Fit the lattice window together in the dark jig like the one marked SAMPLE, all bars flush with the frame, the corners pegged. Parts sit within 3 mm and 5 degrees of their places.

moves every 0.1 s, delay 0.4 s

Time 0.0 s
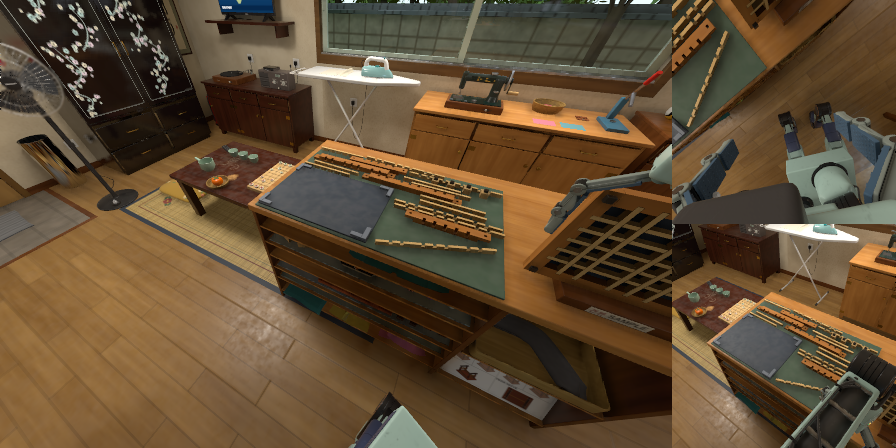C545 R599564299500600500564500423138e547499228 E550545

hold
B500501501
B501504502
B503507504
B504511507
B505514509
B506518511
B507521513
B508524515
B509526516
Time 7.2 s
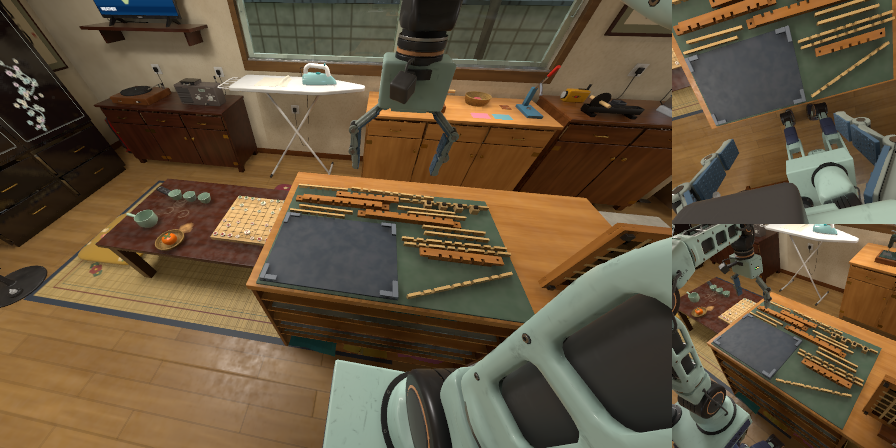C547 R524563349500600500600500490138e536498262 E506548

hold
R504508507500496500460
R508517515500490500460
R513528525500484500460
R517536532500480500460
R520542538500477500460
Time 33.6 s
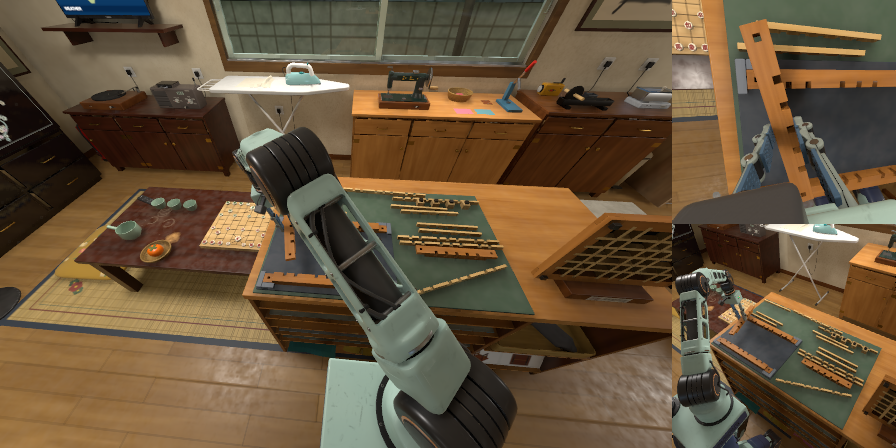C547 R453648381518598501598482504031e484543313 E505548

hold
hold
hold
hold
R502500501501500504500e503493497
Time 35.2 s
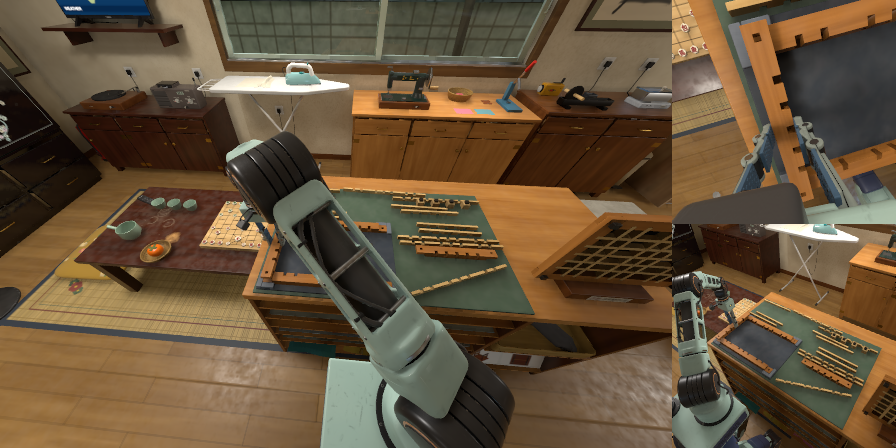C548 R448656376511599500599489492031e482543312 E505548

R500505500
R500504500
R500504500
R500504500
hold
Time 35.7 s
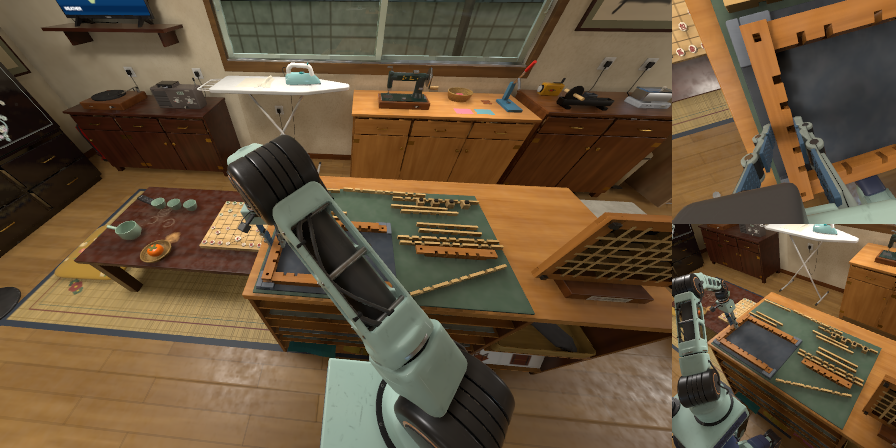C548 R449659376511599500599489492031e481544312 E505548

R500502500
hold
hold
R500500500
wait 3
R500500500500500500510
hold
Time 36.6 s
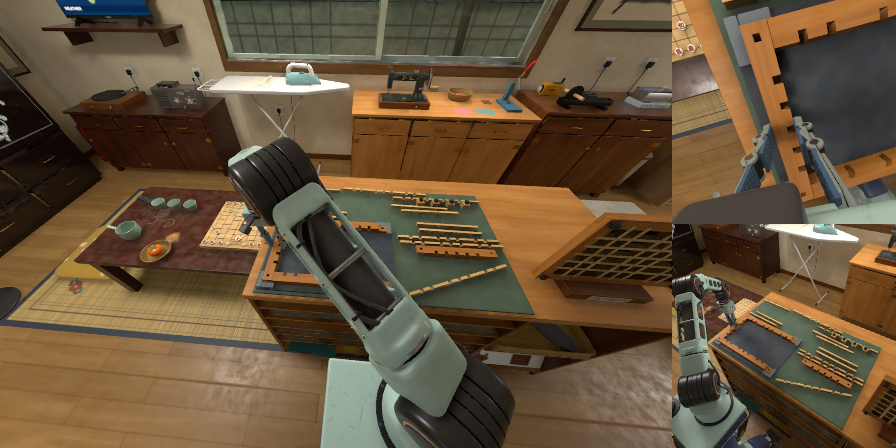C548 R449660376511599500599489492031e481545313 E505548

hold
hold
R500498500
R499491500
R498485500
R498483500
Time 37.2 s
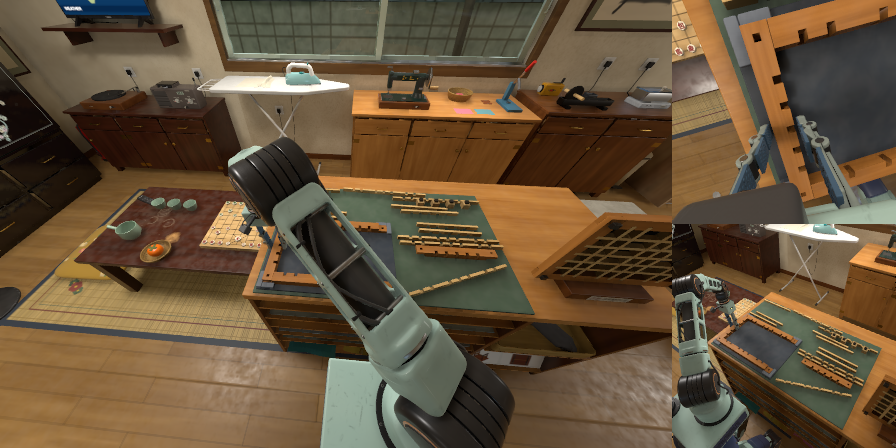C548 R449660376511599500599489492041e481545313 E505548

R505486500500498500500
R520490499500494500500
R536495499500491501500
R549498499500487501500
R557500498500485501500
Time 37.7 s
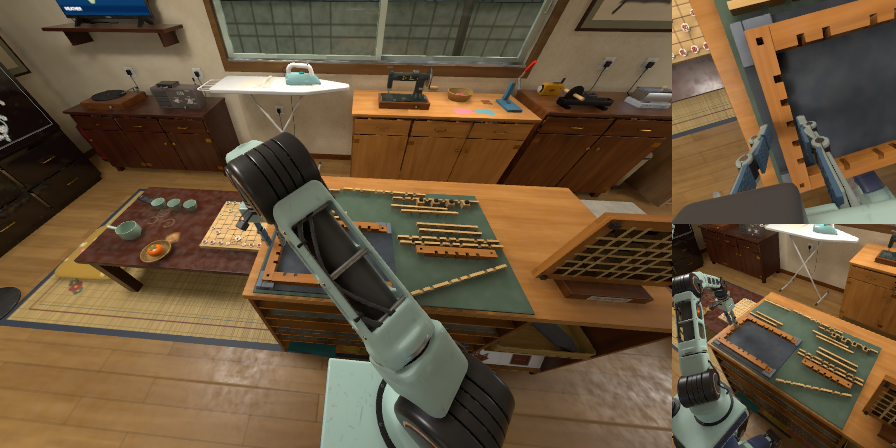C548 R449653376511599500599489494041e483541311 E505548

R558500498499485501500
R560500498499484501500
R559501498500484501500
R559501498500484500500
R560500498499484500500
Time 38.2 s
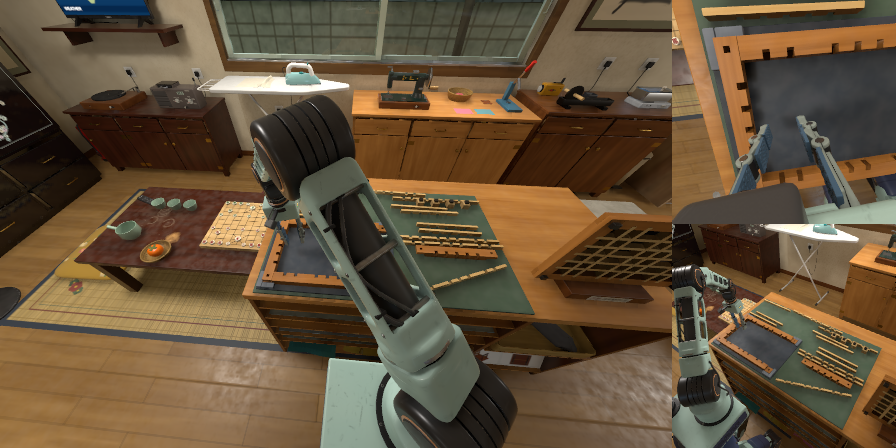C547 R475652375508600502598491518041e498527311 E505548

R558500498499484501500
R558500498499484501500
R559501498499484500500
R559501498499484500500
R558501498499484500500
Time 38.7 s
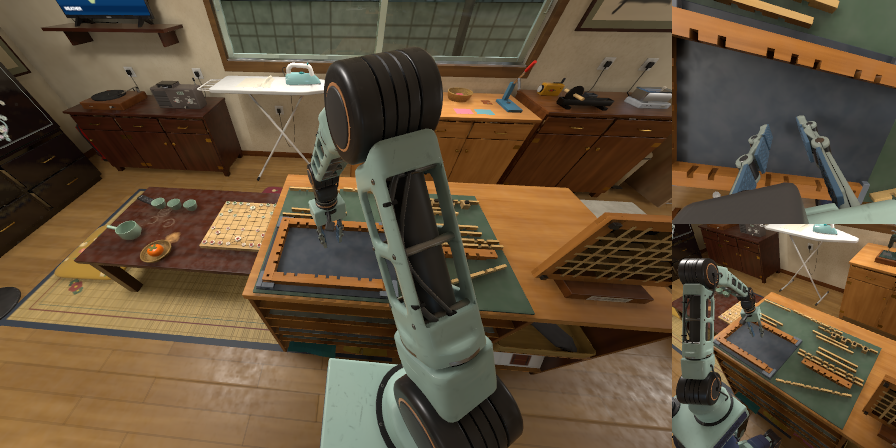C548 R507652373505600504588493547041e518519311 E505548

R559500498499484500500
R559500498499485500500
R560500498499484501500
R559501498499484501500
R559501497499484500500
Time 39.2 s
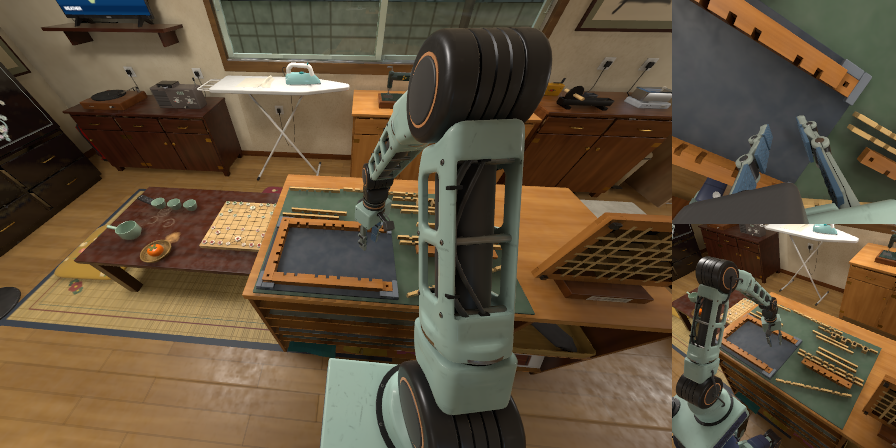C548 R540653372503600504570495571041e538517311 E505548

R559500498499484500500
R559501498499484500500
R560501498499484500500
R558500497499484500500e530511498
R558500497500484500500
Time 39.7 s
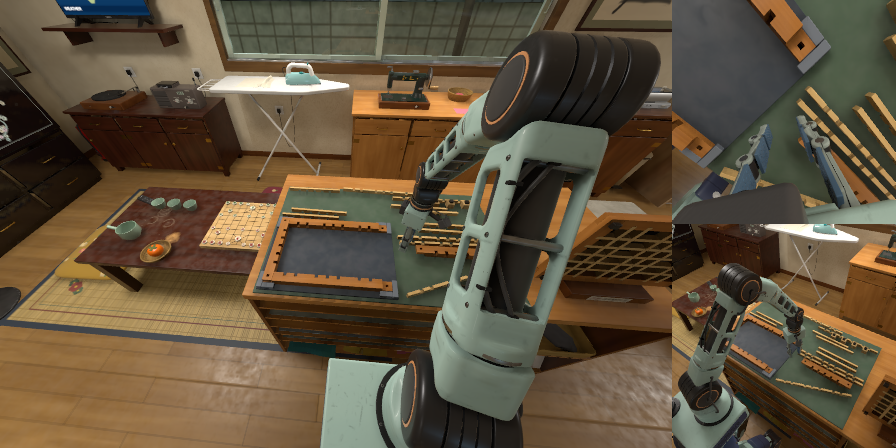C547 R573653370500600502545498589041e559519310 E505548

R553501498500485500500
R547501498499488499500
R533500499499491499500
R520500500500494499500
R509500500
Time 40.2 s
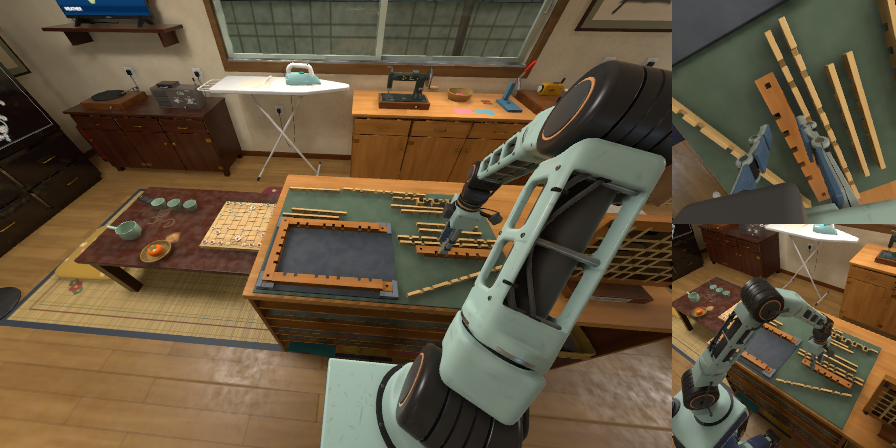C548 R601653369499600501520499598041e577526308 E505548

hold
hold
hold
R499505501500500500496
R499511501
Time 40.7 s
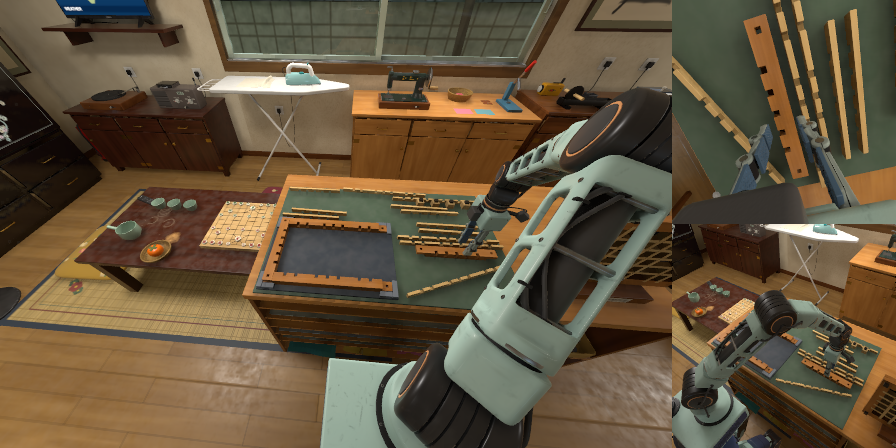C548 R615653368500600500508500600041e582529308 E505548

R499516501
R500518500
R500515500
R500511500
R500507500
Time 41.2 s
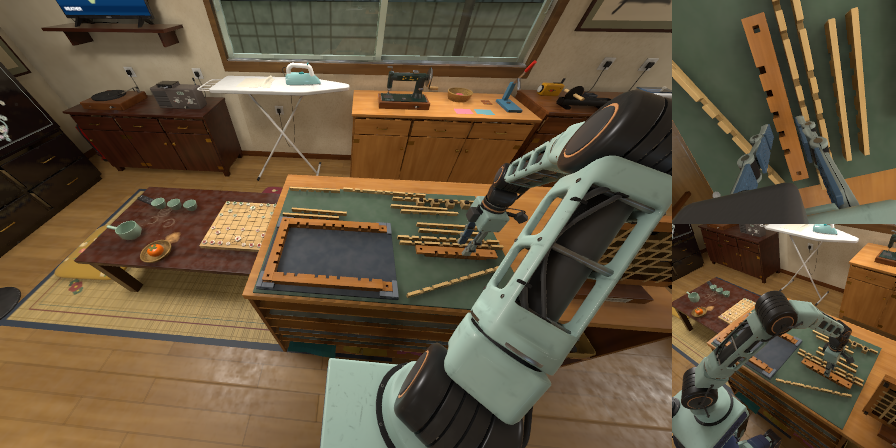C548 R614656369500600500508500600037e583531309 E505548

R500504500
R500502500
hold
hold
R500500500500500500462
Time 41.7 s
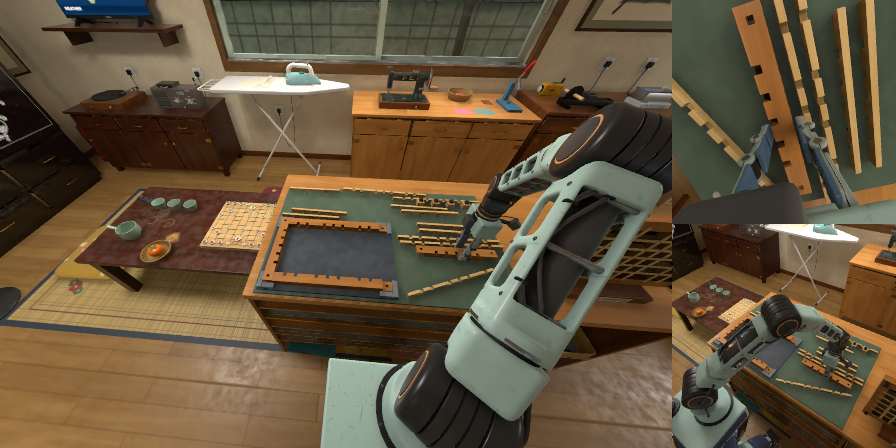C548 R614663369500600500508500600037e584534311 E505548

hold
hold
hold
hold
hold
R500498500
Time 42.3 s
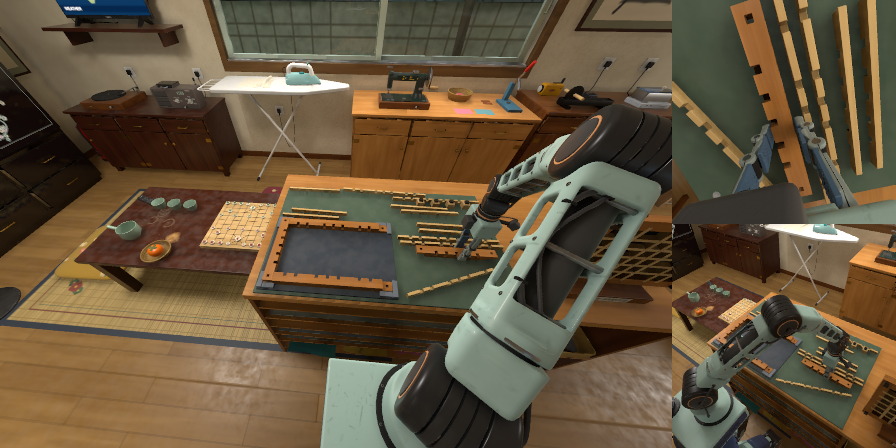C548 R614663369500600500508500600031e584534311 E505548

R500489500
R500479500
R500474499
R498475499
R491479499500505500500
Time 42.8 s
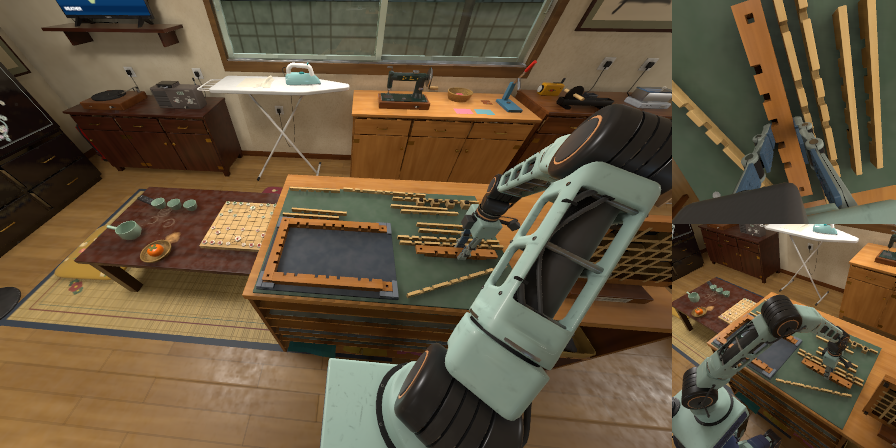C548 R614662369500600500508500600030e584533310 E505548

R482483499500511500500
R471490498500518500500
R462495497500525500500
R457499496499529500500
R456499496499529501500
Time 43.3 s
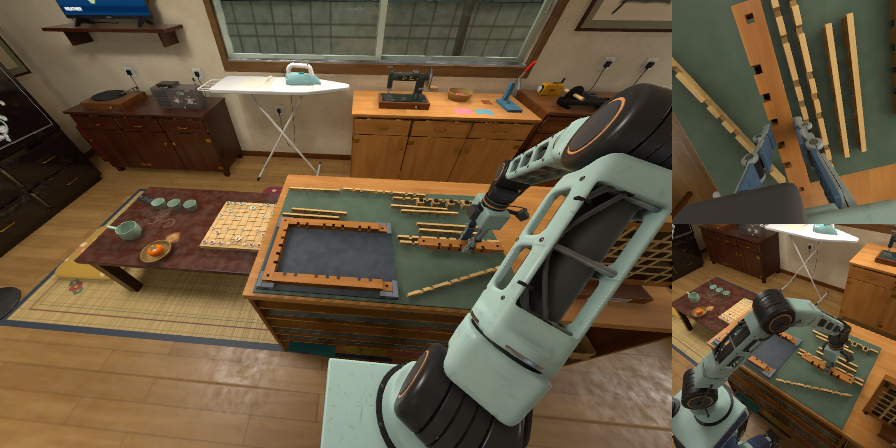C548 R610649368500600500516500599030e578525306 E505548

R456500496500529501500
R456500495500529501500
R456500495499529500500
R455500496499529500500
R455500496500529501500
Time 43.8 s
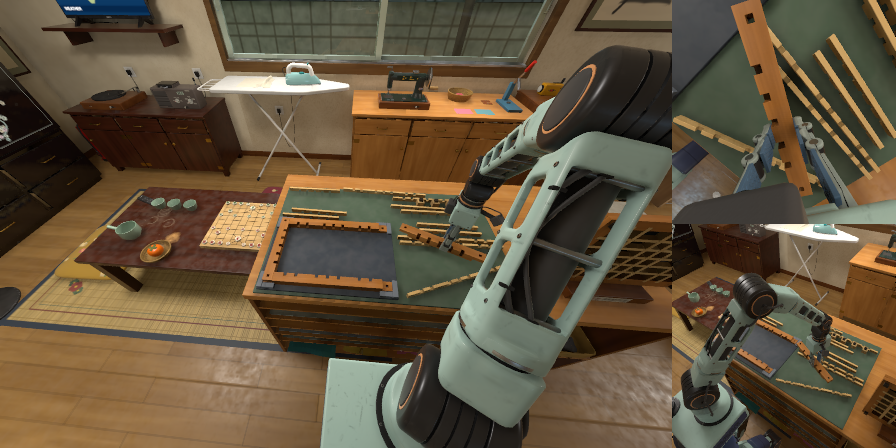C548 R590648366500600500559500581030e563518307 E505548

R456500496500529501500
R457500496500529501500
R457500496500528500500
R464503496500525500500
R474507497499521501500
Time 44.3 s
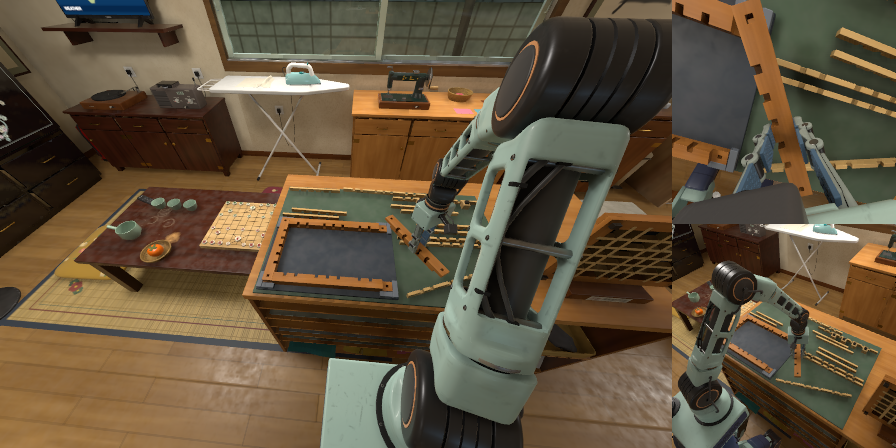C547 R563648364500600500594500533030e548514306 E505548

R484512499499512501500
R490514499
R495509499
R499503500501500500500
hold
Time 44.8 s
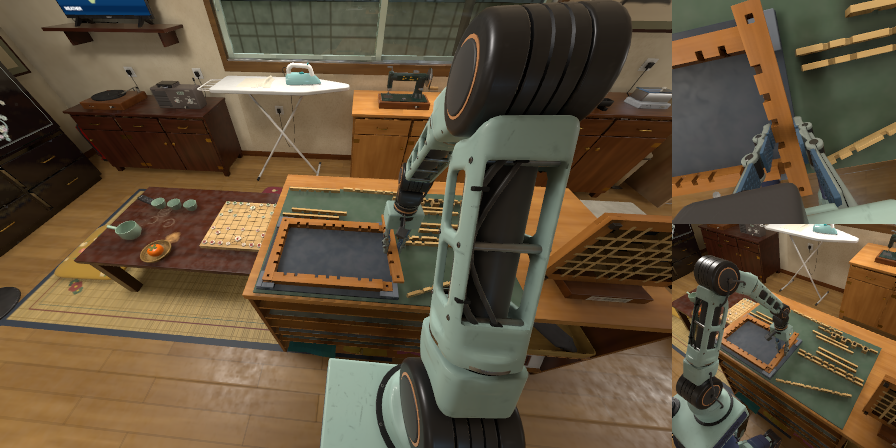C548 R547651363500600500600500493030e537514308 E505548

hold
hold
R500501499
R500502499
R500504499
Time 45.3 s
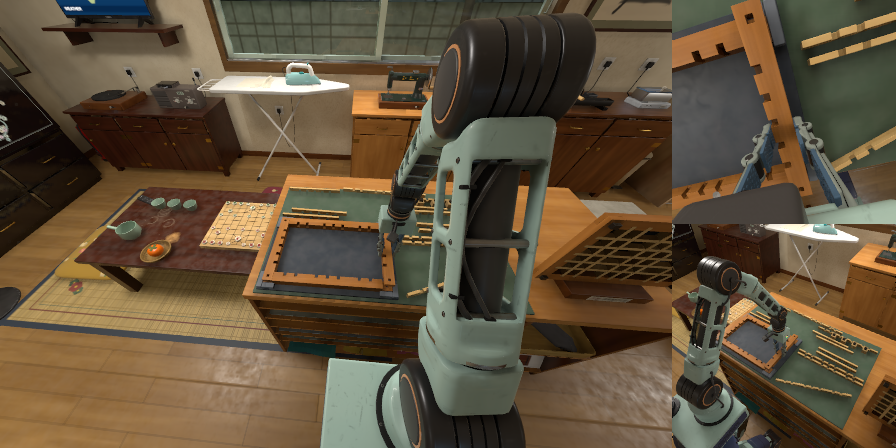C548 R545654362500600500600500493030e537515309 E505548

R500505500
R500505500
R500505501
R500505500
R500505500
R500505500
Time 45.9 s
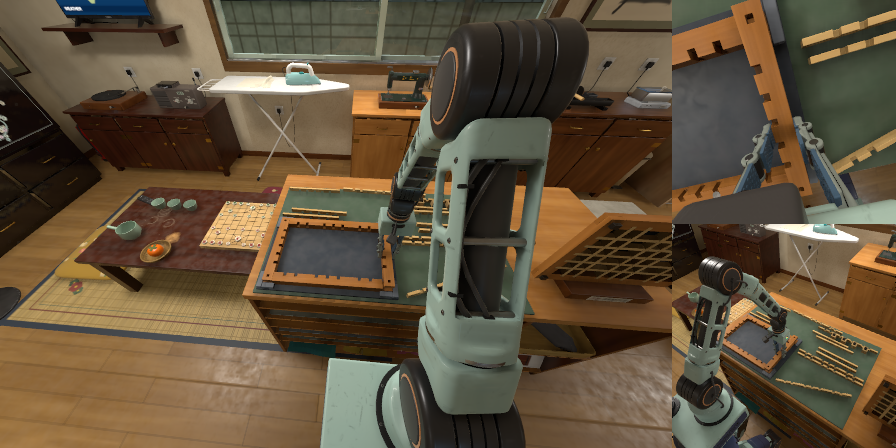C548 R545657362500600500600500493030e537516310 E505548

R500505500
R500505500
R500505500
R500505500
R500505500
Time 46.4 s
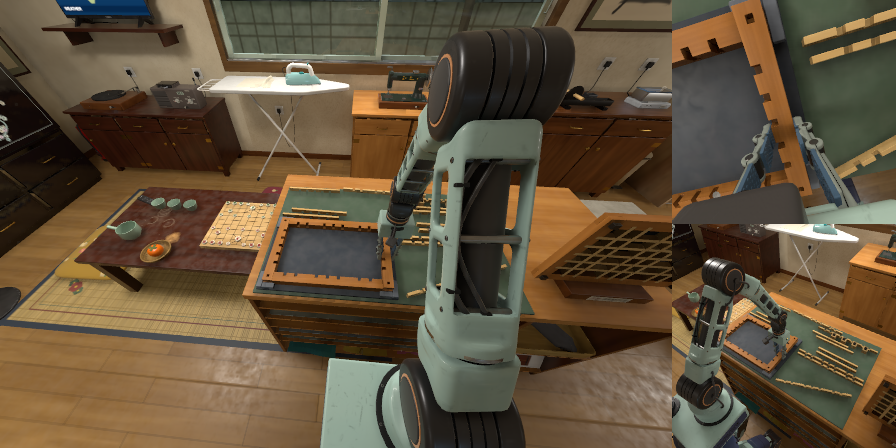C548 R545659362500600500600500493030e537517312 E505548

hold
hold
R500500500
hold
hold
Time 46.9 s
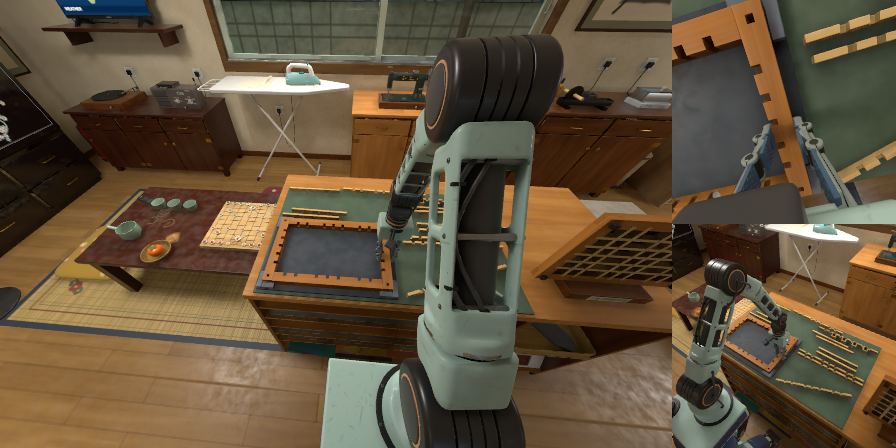C547 R545661362500600500600500493030e537518314 E505548

hold
R500500500500500500511
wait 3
R500497500
R500491500
R500485500
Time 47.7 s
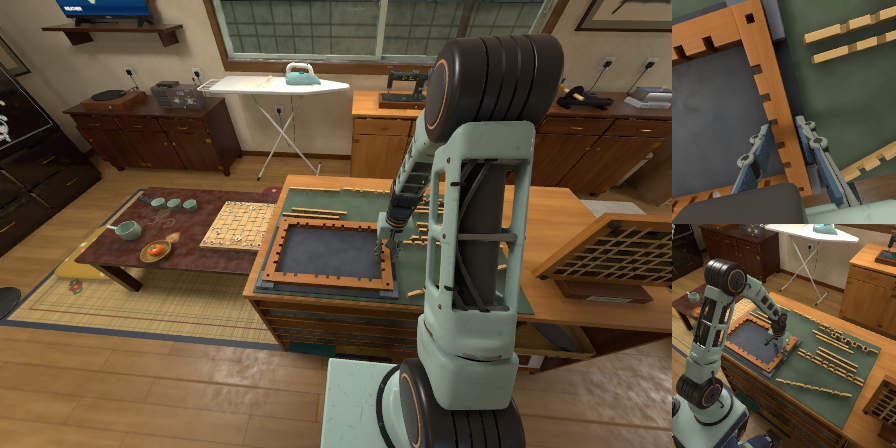C548 R545661362500600500600500493042e537518314 E505548

R500483500
R504484498500502500500
R513490496500507500500
R524495492500514500500
R536499488500521500500
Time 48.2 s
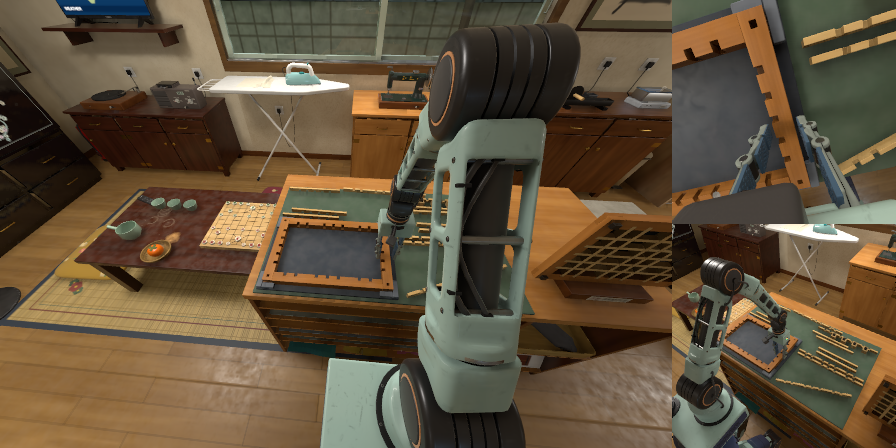C547 R545656362500600500600500493042e537515310 E505548

R542500485500525500500
R546501484500528500500
R548501484499529500500
R548501484499528500500
R548501484500528500500
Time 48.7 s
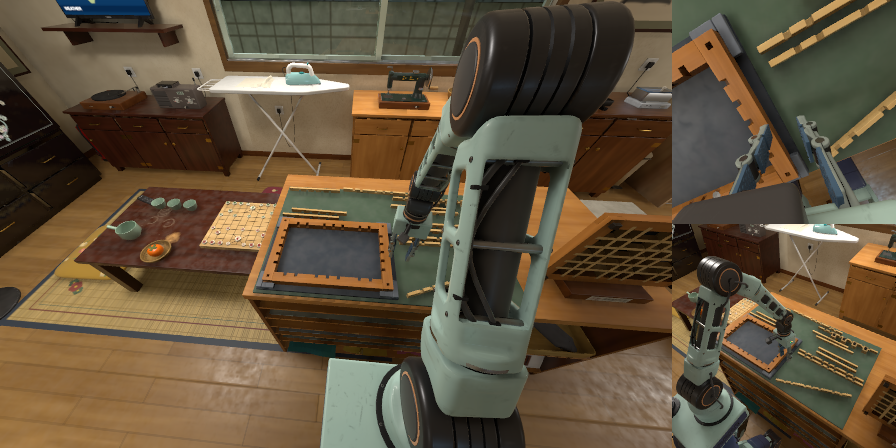C548 R560653357500600501593500464042e541513306 E505548

R547500484500527500500
R546500484500527499500
R542501486500525499500
R536501488500521500500
R527500491500515500500
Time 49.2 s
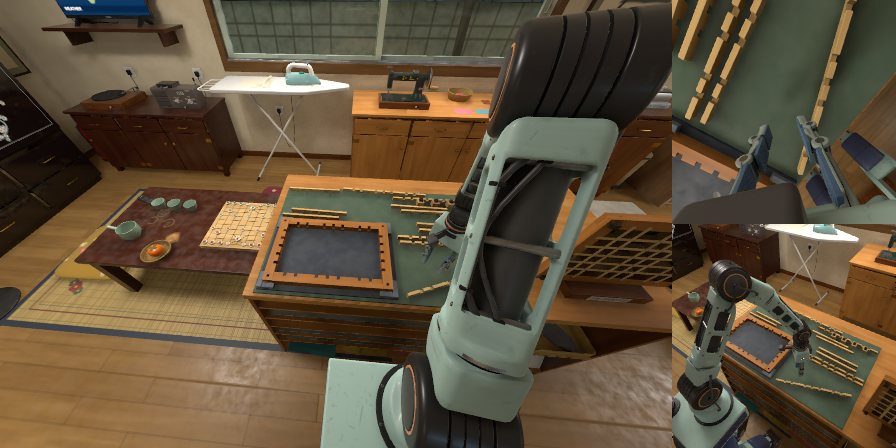C547 R589653347499600501556501417042e551514306 E505548

R516500494500509499500
R506500498
hold
R500500500499500500500
R500500500
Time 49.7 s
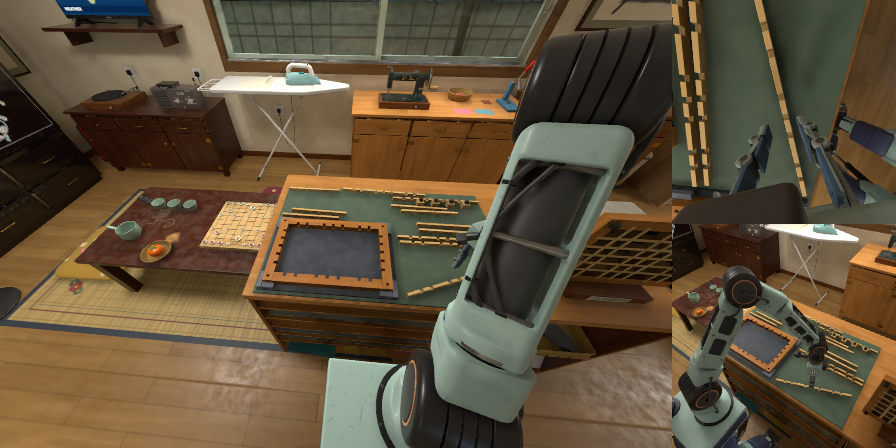C548 R603653342500600501529501404042e557516307 E505548

R500500501500500500500
hold
R500500500500500500478
R500505499
R500510499
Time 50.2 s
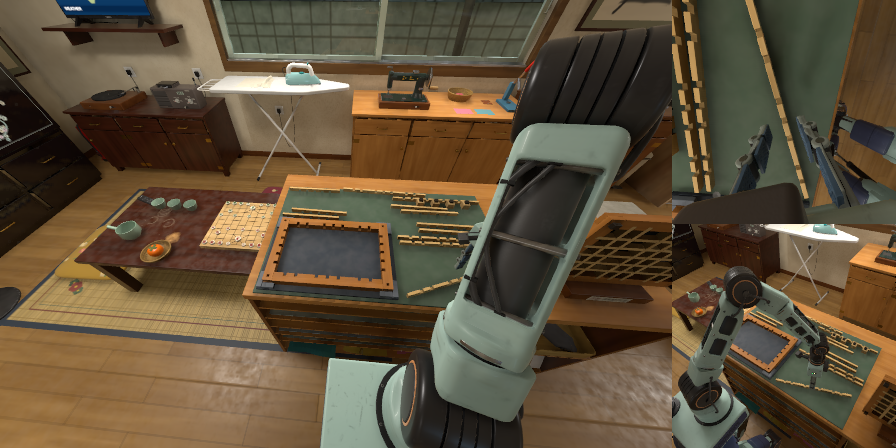C548 R604653342500600500529500404042e557517308 E505548

R500515499
R501519500
R500518500
R500513500
R500508500
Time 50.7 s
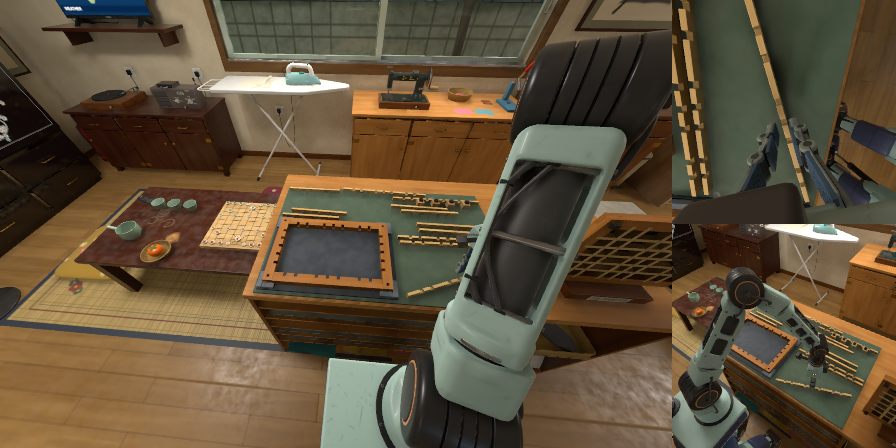C547 R604657342500600500529500404020e559519310 E505548

R500505500
hold
R500501500
hold
hold
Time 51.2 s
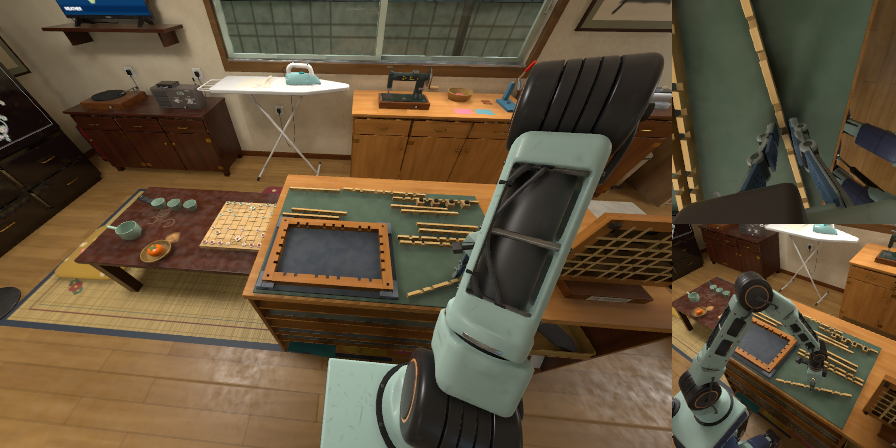C548 R604664342500600500529500404020e562522313 E505548

R500499500500500500480
hold
R500500500
hold
hold
hold
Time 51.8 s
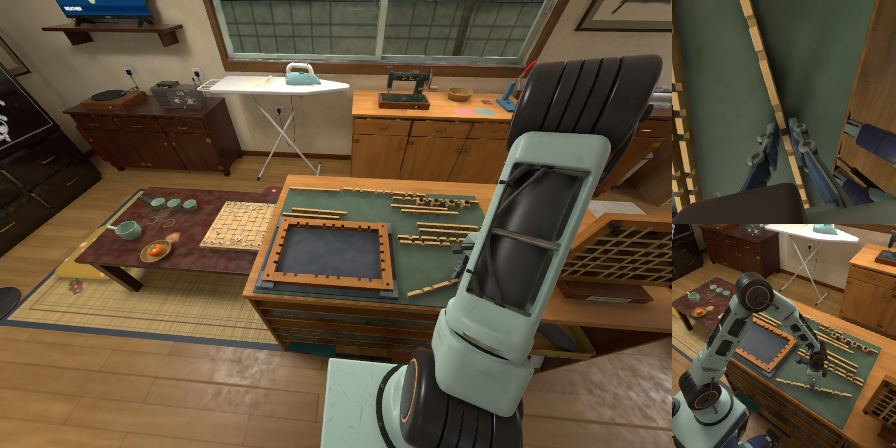C548 R604664342500600500529500404009e562522313 E505548

R500500500
R500491500
R500480500
R500475500
R499476500500500500500
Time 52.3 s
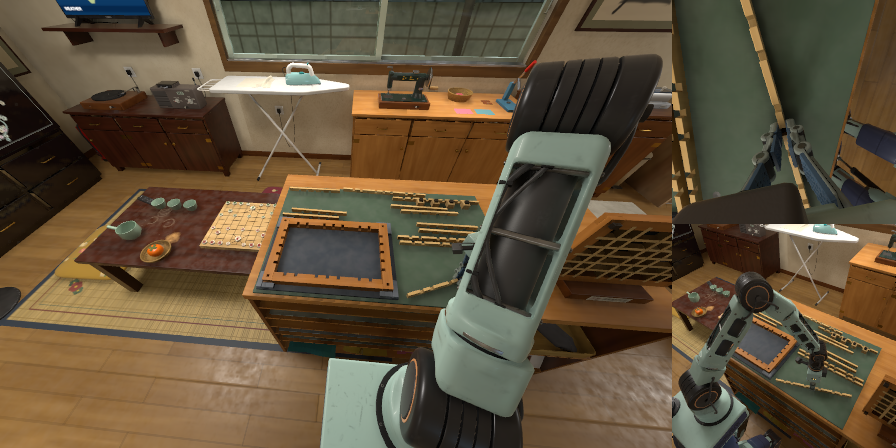C548 R604664342500600500529500404009e562522313 E505548

R489478505500501500500
R475481511500503500500
R463488517500504500500
R455496520499504500500
R451500521499505500500
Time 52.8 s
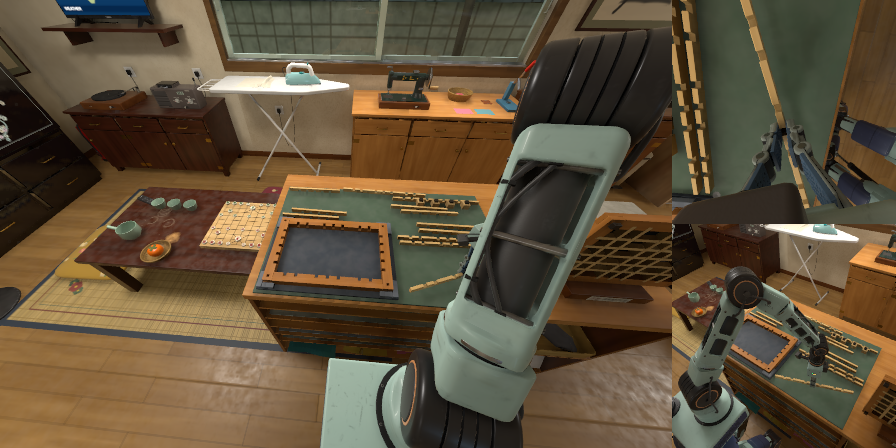C547 R602652342500600501528501404009e556516307 E505548

R451500522500505500500
R451500522501505501500
R450500522501505501500
R450500522500505501500
R449500522500505500500
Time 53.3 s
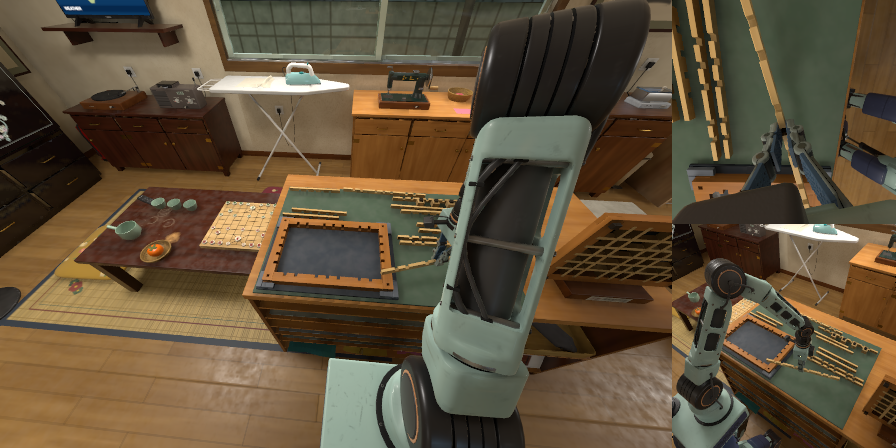C547 R575649354501600500519500402009e541514307 E505548

R450501521500505500500
R450500522500505501500
R452500521500504501500e473509505
R451500521501504501500
R451500521501505500500
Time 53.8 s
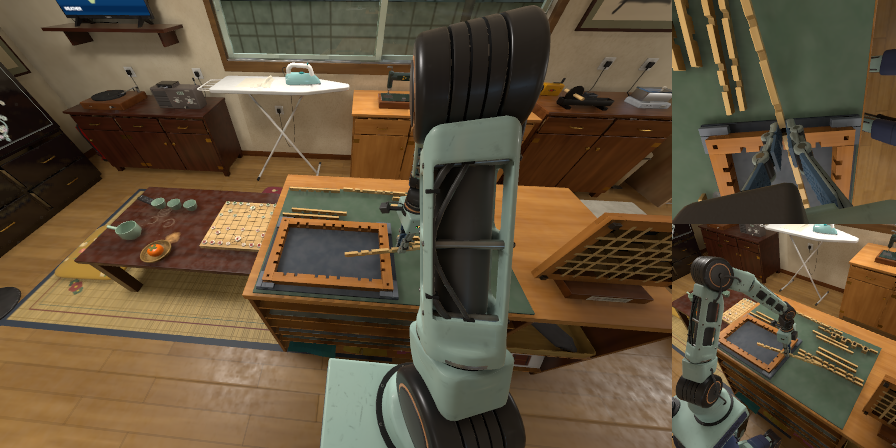C548 R551649365501600500510500400009e527516309 E505548

R452500521500505500500
R451501522500505501500
R451500522501505501500
R453502521501505501500
R456505519500505501500
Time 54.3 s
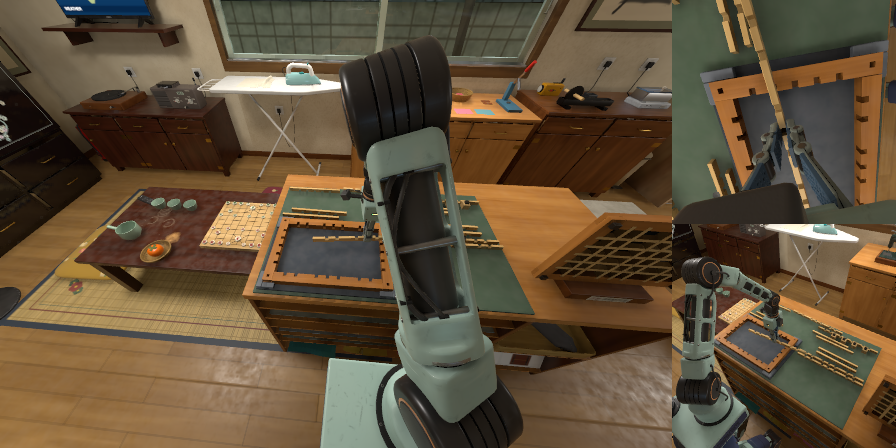C548 R521649379501600500500500400009e512522312 E505548

R469510513
R483514507
R494511503501500500500
hold
hold
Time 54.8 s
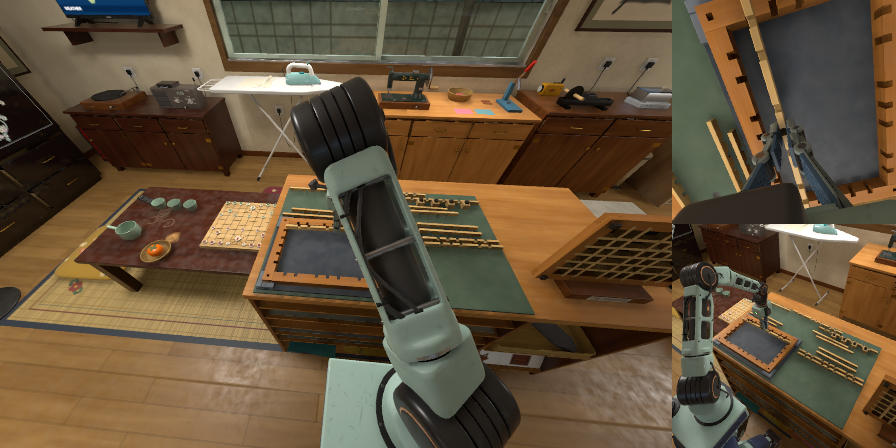C548 R500652388500600500492500400009e501531316 E505548

hold
R501500500
R501501500
R502502500
R501504500
R500505500
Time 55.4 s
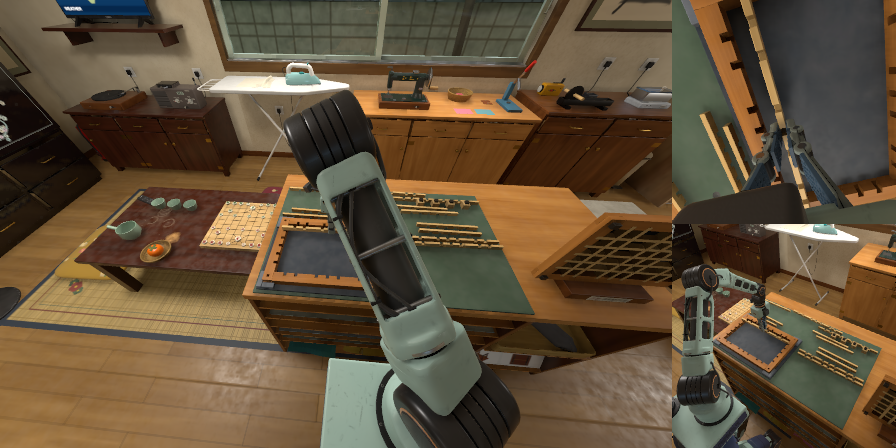C548 R499654389500600500492500400009e500533317 E505548

R500505500
R500505500
R500506500
R500506500
R500505500
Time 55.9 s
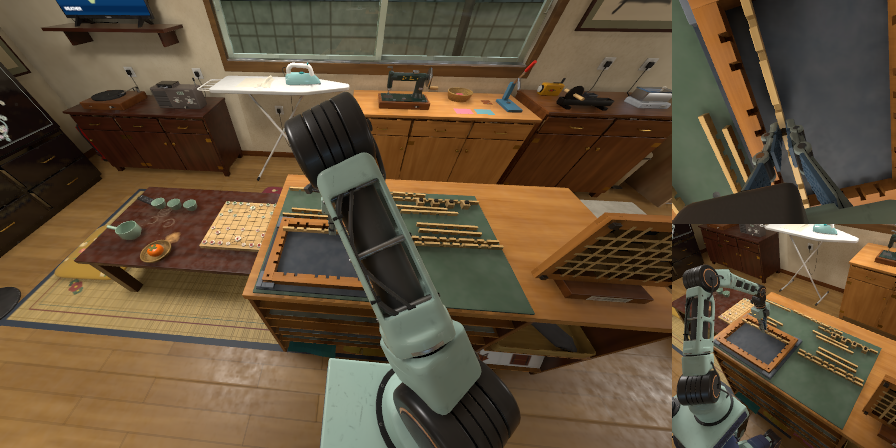C548 R499657389500600500492500400009e500534318 E505548

R500505500
R500505500
R500505500
R500504500
hold
